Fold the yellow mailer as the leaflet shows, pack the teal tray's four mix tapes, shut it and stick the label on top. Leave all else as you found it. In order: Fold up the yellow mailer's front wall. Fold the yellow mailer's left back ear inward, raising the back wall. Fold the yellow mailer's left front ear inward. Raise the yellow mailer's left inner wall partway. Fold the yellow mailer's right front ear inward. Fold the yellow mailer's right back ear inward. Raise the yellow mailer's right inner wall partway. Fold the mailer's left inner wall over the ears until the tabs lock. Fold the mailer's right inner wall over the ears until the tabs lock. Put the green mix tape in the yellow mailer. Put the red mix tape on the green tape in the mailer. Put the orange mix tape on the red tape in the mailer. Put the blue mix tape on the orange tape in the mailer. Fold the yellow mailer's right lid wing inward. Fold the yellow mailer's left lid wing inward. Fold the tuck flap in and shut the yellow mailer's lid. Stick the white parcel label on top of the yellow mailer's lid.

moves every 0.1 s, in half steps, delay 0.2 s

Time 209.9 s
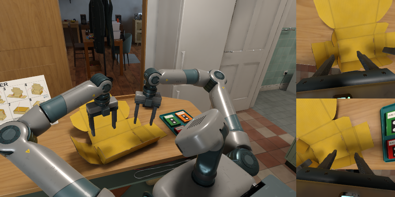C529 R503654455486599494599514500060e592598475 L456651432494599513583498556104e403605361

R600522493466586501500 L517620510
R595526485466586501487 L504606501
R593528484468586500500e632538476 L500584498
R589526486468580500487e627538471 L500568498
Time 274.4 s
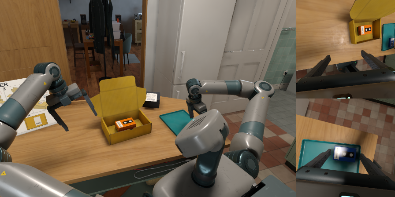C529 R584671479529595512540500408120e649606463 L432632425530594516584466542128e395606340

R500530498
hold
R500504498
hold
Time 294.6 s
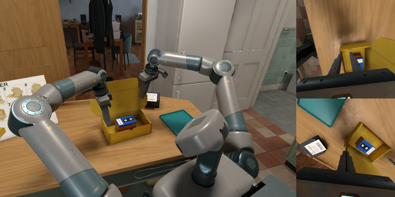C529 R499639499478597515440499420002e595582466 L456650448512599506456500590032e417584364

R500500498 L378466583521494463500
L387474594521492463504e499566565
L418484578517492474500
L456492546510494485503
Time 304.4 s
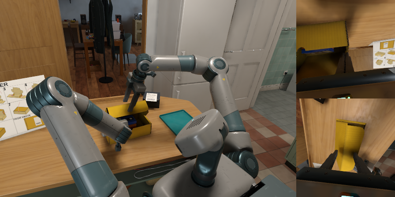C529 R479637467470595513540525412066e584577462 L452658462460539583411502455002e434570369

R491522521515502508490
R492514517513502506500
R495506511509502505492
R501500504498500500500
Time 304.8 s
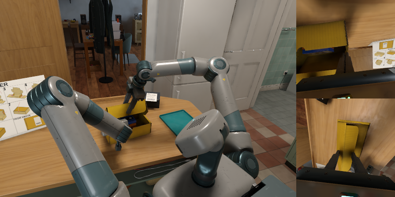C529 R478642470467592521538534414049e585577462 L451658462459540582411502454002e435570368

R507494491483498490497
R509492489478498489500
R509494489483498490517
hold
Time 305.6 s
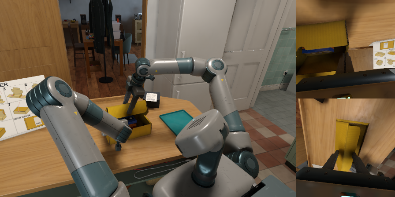C529 R478641469470595513540525412057e583579463 L452658462460540582411502455002e434570368

hold
L500500498498498500510
hold
hold
L502498500500500500500
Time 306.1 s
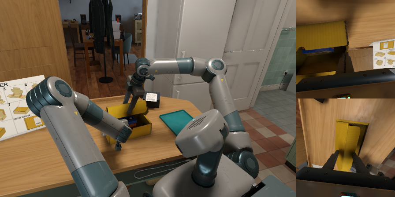C529 R478641469471595513540525412057e583579463 L452658462460540582411502455007e434570368

L503498496
L511496480498506502500e481508491
L519496463497508504500e467516482
L527498446497508504500e457524482
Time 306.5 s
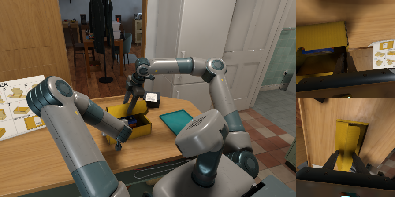C529 R478641469471595513540525412057e583579463 L452658462459541582411502455012e435570368

R501502496 L528502442e458532489
R509508491500502500500 L526504450e466532499
R516518484500504500500 L511502460498502500500e460532489
R518524481504504501500 L477492467490506497500e437522438
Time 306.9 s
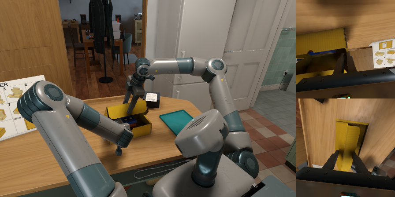C529 R478641469471595513540525412057e583579463 L456658454462541583409499458012e429572365

R516530482508504503500 L441480470479510495500e423506377
R512532482511502507500 L421468470471518494500e429490334
R508534483513502506500 L421466470464530501500e456474326
R508536485513502506500 L432464473461542509511e491458344
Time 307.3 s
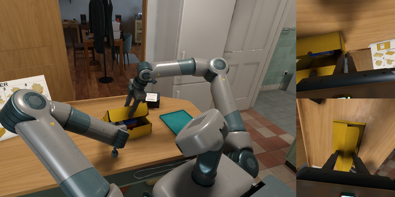C529 R480645467469594517538528412058e585578463 L451657448465548581408497461012e420575358

R507534489513502506500 L447468479461546513500
R505528493511502505500 L460472485466542515500e544438421
R505524495509500505500 L468474488472538514500e540452450
R504520497507500505503 L470476490474536514512e522474467
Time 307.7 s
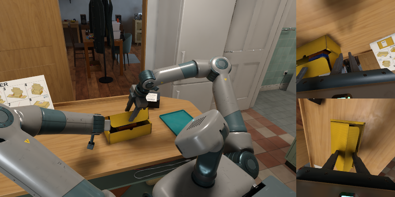C529 R481650464466591524536536414058e587577462 L439652444479563575402487484023e416570331

R504518497506500503500 L470476490474536516500e492504471
R504516497506502503497 L470478488474538516500e469530478
R503514496506502503500 L472480486472540516500e449550485
R503514496506502503500 L474480483472542516512e438566492
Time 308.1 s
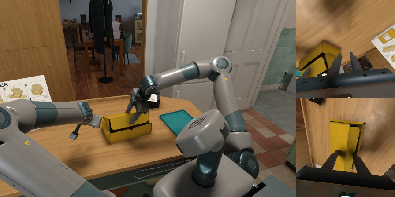C529 R482653464464589529535541416061e588576461 L434648443488573568403478507035e420564323

R505514493 L481478482477556521500e424590492
R505518493500500500500 L489478481483570524512e416608491
R507520491496500499500 L497478480492584527500e424606488
R507520489491500495500 L503478479498590529509e442588488
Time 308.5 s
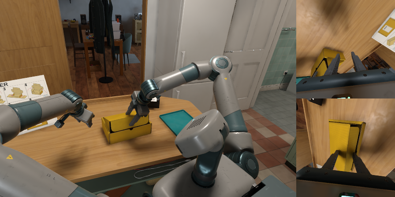C529 R482655463463587532533545417059e587575461 L430645440497581558411471536059e411574320

R506520485476498487500 L509478479502594528500e461566493
R508518481457496478500 L511478478502594528508e470552502
R506516481444492473500 L511478478502594528500e477542511
R506516485440492472504 L509478479502594528509e483534521
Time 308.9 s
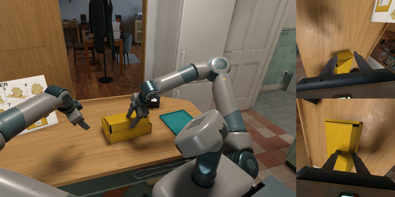C529 R483658462466590526535538414058e587577462 L430642437513583554445460573076e400589318

R505518489444492475500 L511480476501596526500e488526528
R505516493448494477500 L509478475501596526509e493518535
R503514496461494483500 L509480475501596526500e498510543
R503514496474496489500 L509480475502594528508
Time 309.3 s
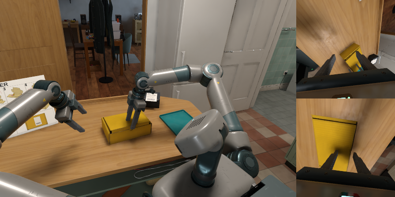C529 R484661460480598495542504409062e583586468 L431638433526585545497454589094e397595320

R502510498487498496500 L506480473502594528500
R502508498 L506480473501590526509
L503484479502568518500
L503492490501538510508
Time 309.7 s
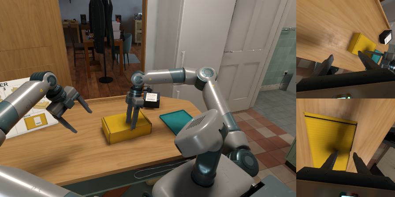C529 R484662460486597480543488411062e578593471 L431635429533590529550457575111e397597327

hold
hold
hold
hold
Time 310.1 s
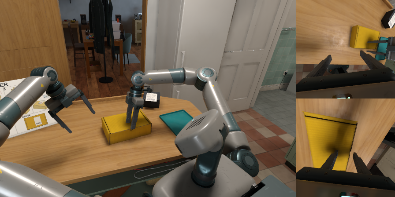C529 R484663460486597481543488410062e578593471 L431634427534591522568460561119e397597331

hold
hold
L504496501
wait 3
R502478500500500500500 L501492492501530510500e507490519
R507450509504504499500 L500488484500554516500e510488533
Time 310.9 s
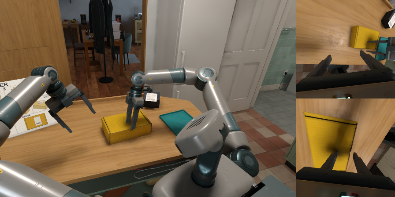C529 R484663460486597481543488410062e578593471 L432634427533592522568460561119e397597332

R522432541522512499500 L502488486500554516500e512486533
R539428580542522500500 L505492489499534510509e507496523
R556436618565532501500 L505494493501512504500
R567438640577540502495
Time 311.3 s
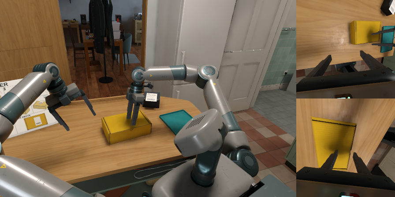C529 R484657462486598484541491409062e579590470 L431633426532593516582464545119e399595335

R573440654585542501500e545416442
R576438657587544500489
R578436659589544500500
R579436653587544500494e501462466 L502500500
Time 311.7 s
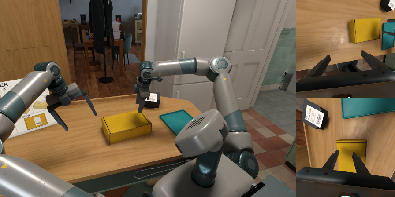C529 R496646486488594531519533408051e588577462 L431632425531594514585466541128e399595335

R574454643581540501500e494502503
R564486629569534501494e488538534
R544544605547522502500e484574561
R525588581526512501497e486596575
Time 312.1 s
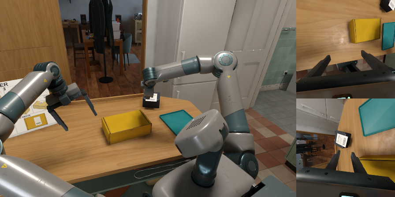C529 R509637510501569572500572431039e590569455 L431632425531594514585466541128e399595335

R511584549e488580560
R505550524
hold
hold
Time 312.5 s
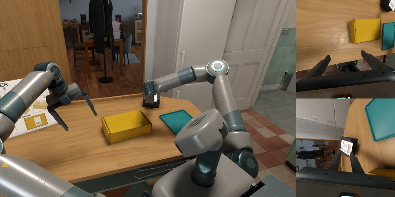C529 R513648523507558581495582442036e589581465 L431633426531594514585466541128e399595335

hold
hold
hold
hold
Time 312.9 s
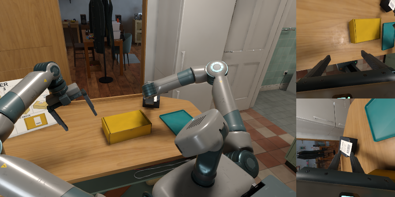C529 R513650524507557582495582443036e589583467 L431632425531594515585466541128e399595335

hold
hold
R504498499
R504498501 L502498498
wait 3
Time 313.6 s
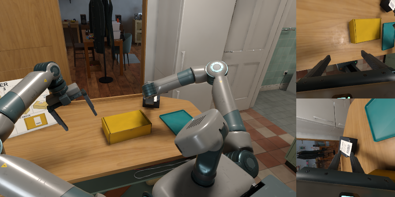C529 R513650524507557582495582443036e589583467 L431633425531594514585466541128e399595335

R506524515
R508548533
R510564547
R509560549500500500497e496554531 L504498499
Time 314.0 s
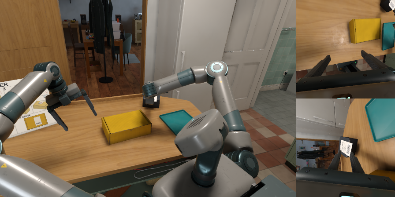C529 R513651525507557582495582443036e589583467 L431632425531594514585466541128e399595335

R506546544e498548527
R505532534
R503514524
R504502512500500500495
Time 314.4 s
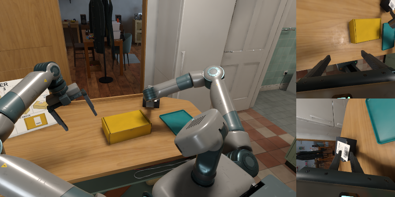C529 R514661533508557582495582443033e589591471 L431633425531594514585466541128e399595335

R503492506
R502488502500500500488
R502488502
R502492500
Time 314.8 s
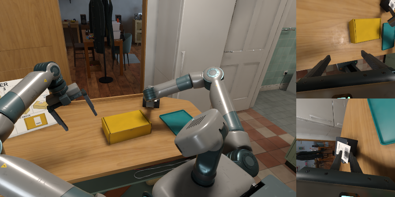C529 R515662536508557582495582443016e589593473 L432632425531594514585466541128e399595335

R502494500
hold
R502496498500500502484
R502498498
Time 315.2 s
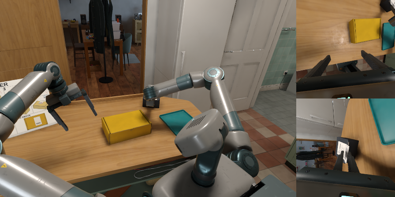C529 R515661536508557582495582443016e589593472 L432632425531594514585466541128e399595335

hold
hold
hold
hold
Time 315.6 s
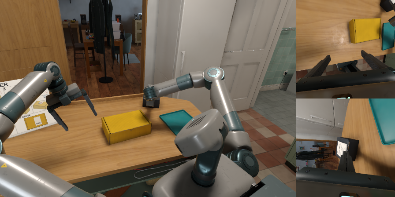C529 R515661536507557582495582443000e590593472 L432632425531594514585466541128e399595335

R502492498
R501480496
R501464492
R503446490
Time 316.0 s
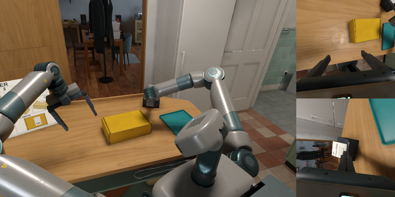C529 R515660536507557582495582443000e590593472 L432632425531594514585466541128e399595335

R502432486
R499420480
R494410469500496500500
R482408454500492498500e500452470
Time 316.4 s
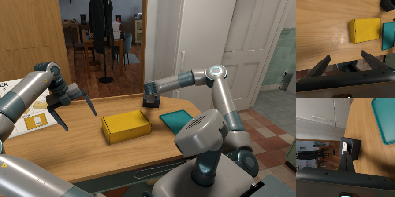C529 R514652534507557582495582443000e591589471 L432632425531594514585466541128e399595335

R464428424500484500500e494454469
R448456396500478500500e484460470
R433482374500470500500e476470475
R427496362500468500500e469474478
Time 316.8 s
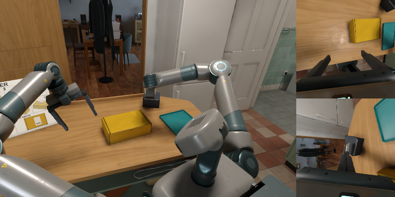C529 R511639526503557582498582443000e592582466 L432632425531594514585466541128e399595335

R424504357500466500500e461476479
R422506355500466500500e455478478 L502498500
R422506355500466500500e450480476
R422508353498466500500e444482473
